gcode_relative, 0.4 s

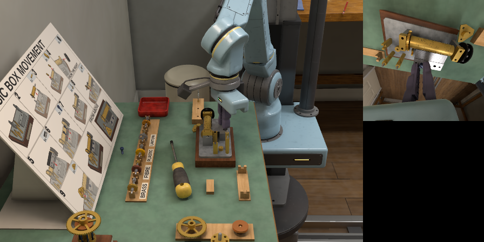R 512 -138 70, 4 -1 -100, -91 -42 -3, 7. Base. Camera 1441 -172 641, -85 -6 -52, -5 100 -4

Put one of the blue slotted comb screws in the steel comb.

G91 G1 X0.1 Y0.2 Z-2.4 A0.0 B0.0 C-5.2 S0.1
